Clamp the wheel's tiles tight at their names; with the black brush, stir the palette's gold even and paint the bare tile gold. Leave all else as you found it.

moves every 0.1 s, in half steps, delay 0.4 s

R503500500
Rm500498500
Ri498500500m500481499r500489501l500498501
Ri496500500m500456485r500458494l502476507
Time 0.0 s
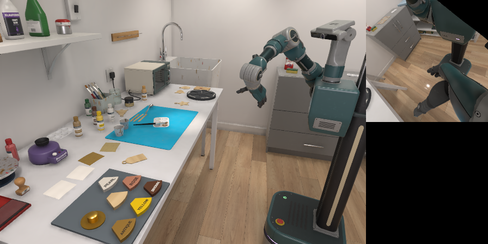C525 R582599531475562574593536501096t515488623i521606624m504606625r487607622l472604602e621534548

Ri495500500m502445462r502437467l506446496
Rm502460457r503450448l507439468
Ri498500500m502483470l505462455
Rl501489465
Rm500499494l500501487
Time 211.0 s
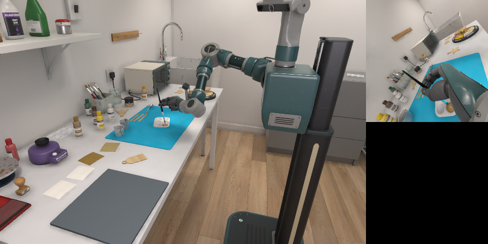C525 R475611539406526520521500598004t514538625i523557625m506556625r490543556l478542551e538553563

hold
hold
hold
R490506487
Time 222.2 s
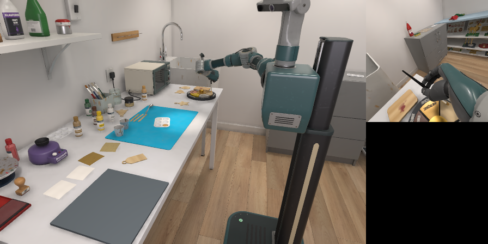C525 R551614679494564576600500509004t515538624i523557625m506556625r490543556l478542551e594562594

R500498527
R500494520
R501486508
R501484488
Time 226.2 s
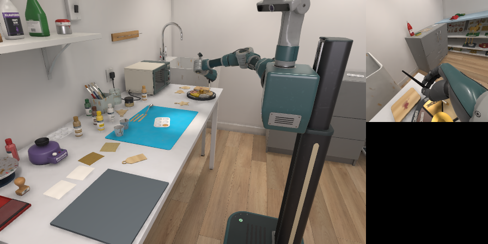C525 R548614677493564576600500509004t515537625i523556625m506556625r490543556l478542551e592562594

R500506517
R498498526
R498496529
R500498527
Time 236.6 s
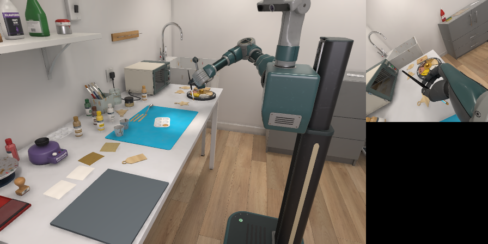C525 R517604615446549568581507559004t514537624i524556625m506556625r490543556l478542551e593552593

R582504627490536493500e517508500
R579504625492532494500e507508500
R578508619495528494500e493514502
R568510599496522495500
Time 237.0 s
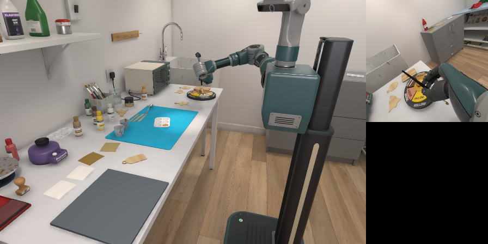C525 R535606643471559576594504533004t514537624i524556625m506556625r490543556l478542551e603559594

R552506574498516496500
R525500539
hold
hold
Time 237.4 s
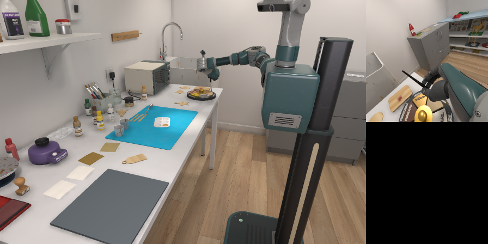C525 R552608669490564576599501512004t514537624i524556625m506556625r490543556l478542551e604561595

R498496496500500500500
hold
hold
R501498496
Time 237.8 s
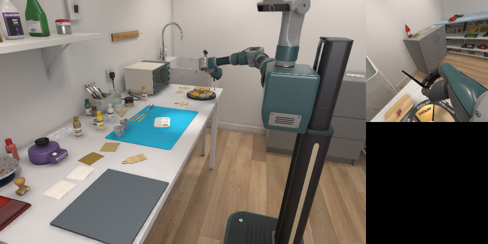C525 R556608674493564576600500509004t514537624i524556625m506556625r490543556l478542551e603561595

hold
R500500500
R492512511
R482526521
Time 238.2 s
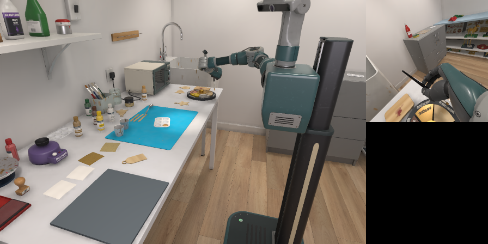C525 R556608674493564576600500508004t514537624i524556625m506556625r490543556l478542551e602561595

R479528524
R486520519e464516498
R494508508
hold
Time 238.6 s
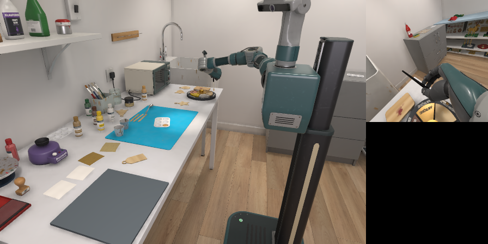C525 R554610676493564576600500508004t514537624i524556625m506556625r490543556l478542551e601561595

hold
R502498497
hold
R501500498
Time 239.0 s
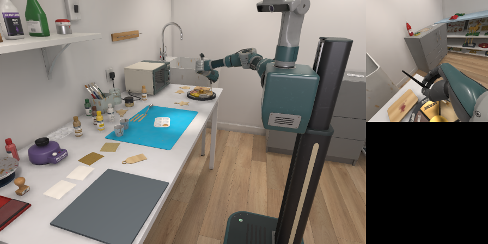C525 R551615680493564576600500509004t514537624i524556625m506556625r490543556l478542551e593563594

R502502497
R502502497
R502502497
R501502498
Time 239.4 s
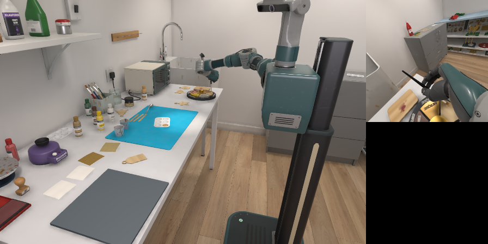C525 R551615680493564576600500509004t514537624i524556625m506556625r490543556l478542551e593563594

R500502497
R501502496
R502502497
R502504497
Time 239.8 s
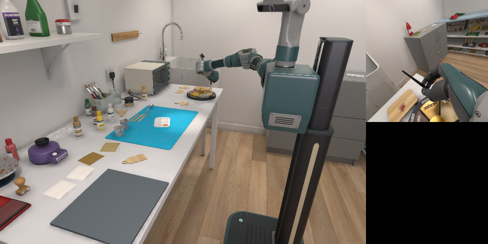C525 R551616680493564576600500509004t514537624i524556625m506556625r490543556l478542551e593563594

R502504497
hold
R502502497
R502498497
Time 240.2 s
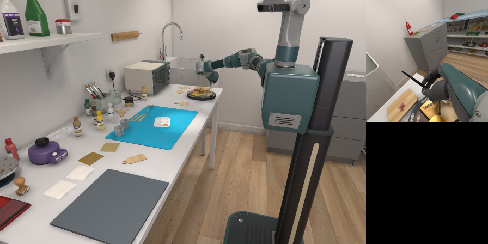C525 R551617680493564576600500509004t515537624i524556625m506556625r490543556l478542551e593564594

hold
hold
hold
hold
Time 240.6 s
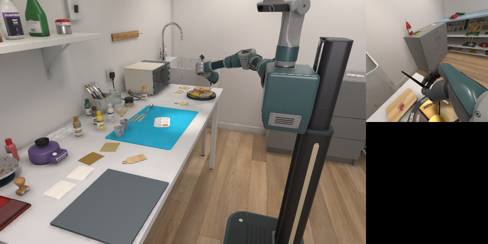C525 R551617680493565576600500509004t515537624i524557625m506556625r490543556l478542551e593564594

hold
hold
hold
hold
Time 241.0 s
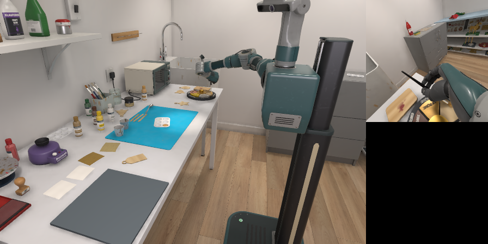C525 R551617680493565576600500509004t515537624i524556625m506556625r490543556l478542551e593564594

hold
hold
hold
hold
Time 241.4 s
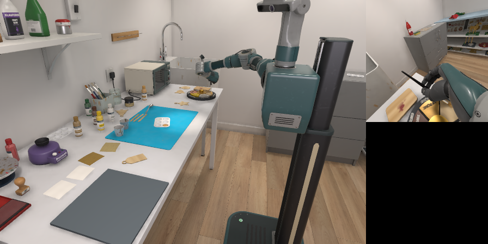C525 R551617680493565576600500509004t515537624i524556625m506556625r490543556l478542551e593564594

hold
hold
R500492497503500500500
R500486497
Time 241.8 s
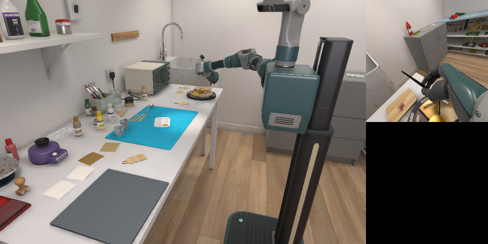C525 R551617680493565576600500509004t515537624i524556625m506556625r490543556l478542551e593564594

R502482491
R504484485
R503488480
R501492478
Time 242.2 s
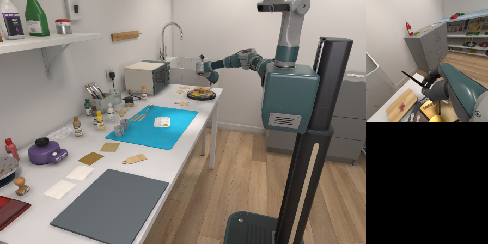C525 R551616680493564577600500509004t515537624i524556625m506556625r490543556l478542551e593564594

R502494484
hold
hold
hold
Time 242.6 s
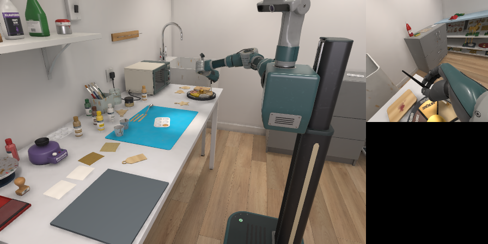C525 R551614676493564577600500509004t515537624i524556625m506556625r490543556l478542551e596563594

hold
R504500498
R507502500498500499500
R507506500
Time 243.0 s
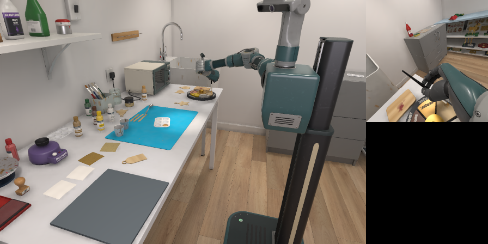C525 R551613676493564577600500509004t515537624i524556625m506556625r490543556l478542551e596563594

R503508500
R501510498
R501508498
R501504508
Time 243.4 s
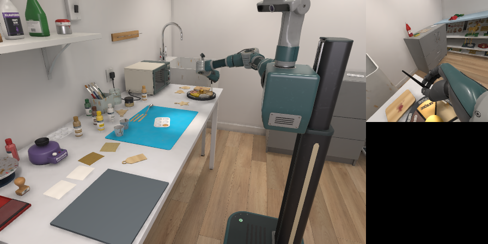C525 R552614676494564576600500508004t515537624i524556625m506556625r490543556l478542551e597563595

R499500522
R498498529
R500498527
R500496527
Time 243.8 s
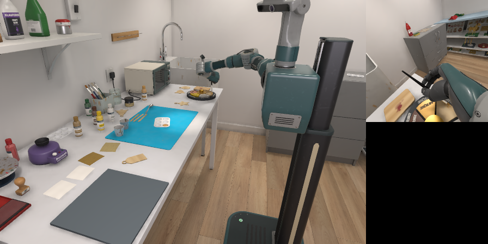C525 R552616677494564576600499508004t515537624i524556625m506556625r490543556l478542551e595564594

R499496524
R501490516
R503484500
R504486471
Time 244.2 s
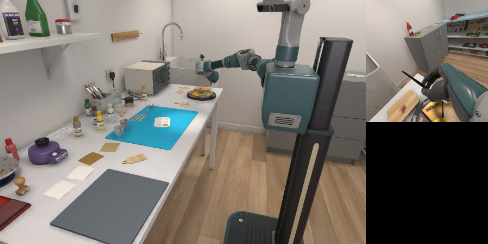C525 R551617684494564576600499509004t515537624i524556625m506556625r490543556l478542551e590564594

R506494452
R505504464
R502512487
R500510507
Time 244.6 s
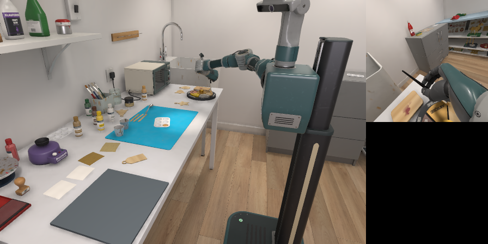C525 R551615684494564576600500509004t515537624i524556625m506556625r490543556l478542551e590564594

R499502522
R500498527
R499496524
R500488513
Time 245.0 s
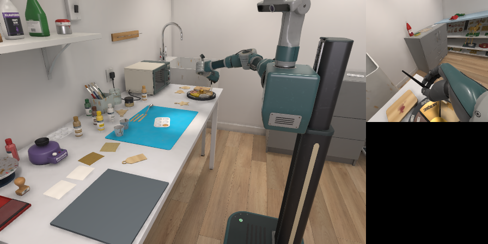C525 R552617681494564576600499509004t515537624i524556625m506556625r490543556l478542551e593564594

R501482498
R497484468
R490490440
R487498425
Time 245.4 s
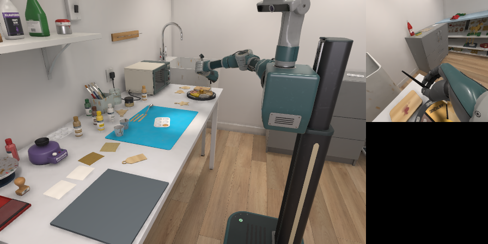C525 R551616686494564576600499509004t515537624i524556625m506556625r490543556l478542551e588565594

R487504428
R492510454
R496512485
R500510510
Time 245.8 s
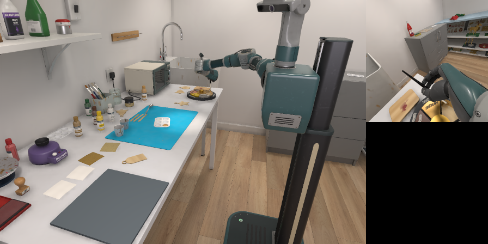C525 R549614676494564576600500509004t515537624i524556625m506556625r490543556l478542551e594563594

R500502523
R500498527e472496497
R498496529
R498496529
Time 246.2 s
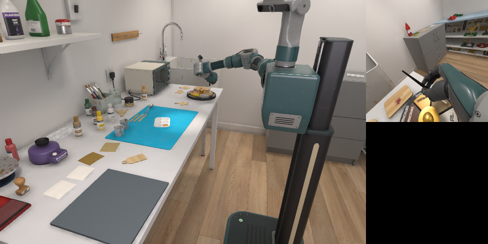C525 R548617672494564576600499508004t515537624i524556625m506556625r490543556l478542551e594564594

R500498527
R500498527
R498494526
R501490516
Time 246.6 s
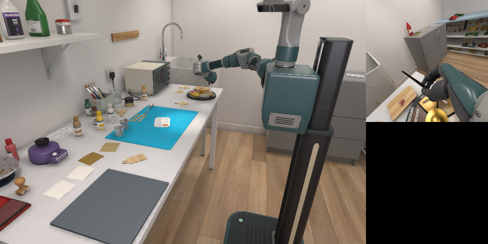C525 R547617678494564576600499508004t515537624i524556625m506556625r490543556l478542551e589563594

R501484498
R503484472
R506490449
R506498439
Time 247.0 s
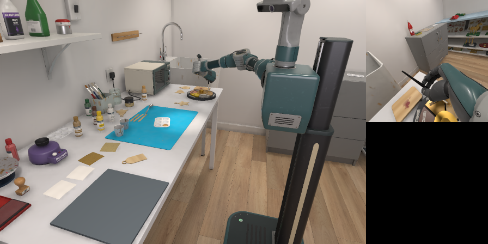C525 R547616684494565576600499508004t515537624i524556625m506556625r490543556l478542551e585564593

R505504441
R502508461
R501512486
R500510510
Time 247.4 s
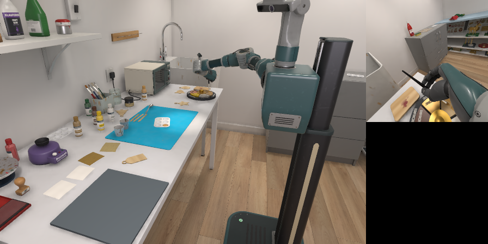C525 R548614676494564576600500509004t515537624i524556625m506556625r490543556l478542551e592563594

R500502523
R500498527
R498496529
R498496529
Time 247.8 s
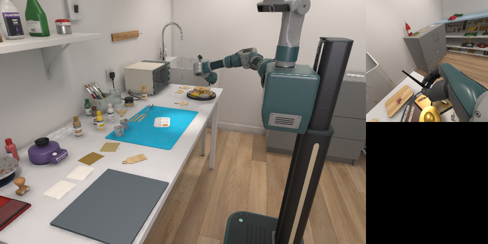C525 R547617672494564576600499509004t515537624i524556625m506556625r490543556l478542551e593563594

R498496529
R500498527
R501496526
R501490516
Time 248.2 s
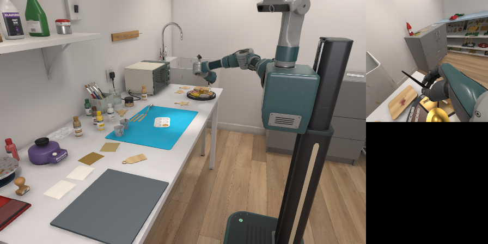C525 R547616679494564576600499508004t515537624i524556625m506556625r490543556l478542551e588564594

R501484498
R497486470
R496496452
R498506463
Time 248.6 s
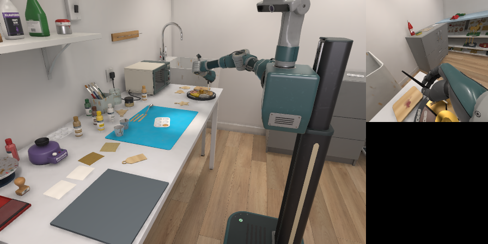C525 R547616685494564576600499508004t515537624i524556625m506556625r490543556l478542551e584565593

R498512486
R500508507
R500502520
R500496527
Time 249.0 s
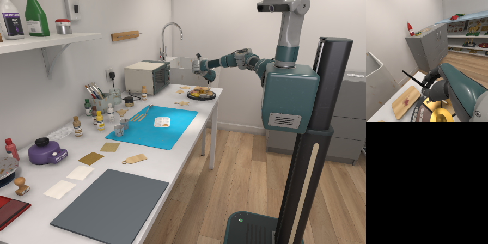C525 R546615678494564576600500509004t515537624i524556625m506556625r490543556l478542551e588563593

R501494526
R502490514
R500484503
R502486497
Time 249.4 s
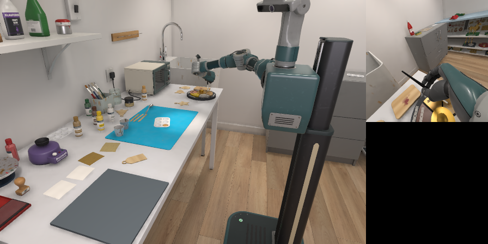C525 R545617682494564576600499508004t515537624i524556625m506556625r490543556l478542551e584565593

R502492497
hold
hold
hold
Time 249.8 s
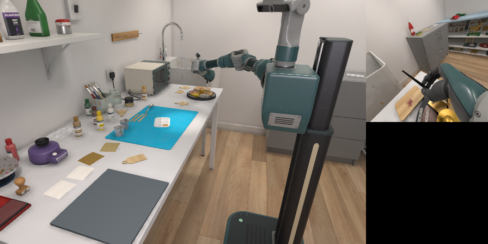C525 R545615685494564576600500509004t515537624i524556625m506556625r490543556l478542551e582565592

hold
R504496495
hold
hold
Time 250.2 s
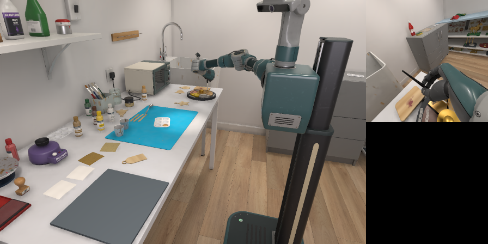C525 R545615685494564576600499509004t515537624i524556625m506556625r490543556l478542551e582565592

hold
R496472485502498501500
R487450468502496501500
R471454433503490502500
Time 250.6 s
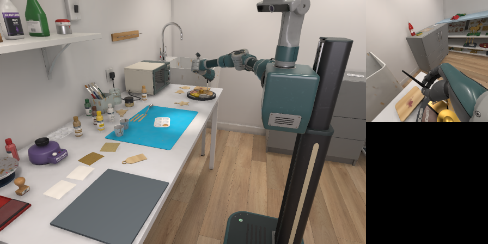C525 R545614685494564576600500509004t515537624i524556625m506556625r490543556l478542551e583565592

R454474402506482505500e544480505
R441488383508476506500
R437494375508472506500
R435496371507470508500
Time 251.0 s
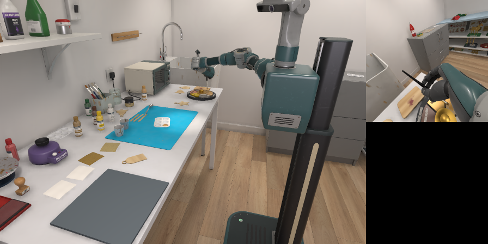C525 R542607678490563577599500512004t515537624i524556625m506556625r490543556l478542551e588561593

R435496371508468509500
R435496371511466508500e491492498
R436496369511464508500
R436494366510462510500
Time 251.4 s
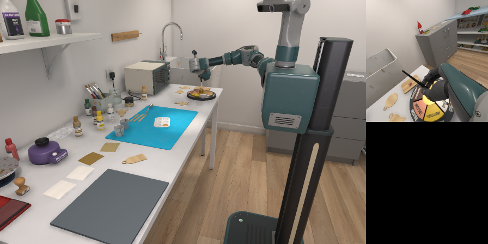C525 R528605652472558576595504531004t515537624i524556625m506556625r490543556l478542551e595559594

R437496367510462510500
R437498367511462508500
R437498367511460508500e444490488
R440496367510460510500
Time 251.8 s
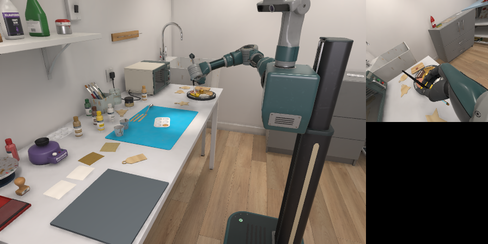C525 R514604625450550570583507555004t515537624i524556625m506556625r490543556l478542551e592558594

R442494368510462510500
R442496368511464508500
R443498369510466507500
R443500369508466509500e409490454
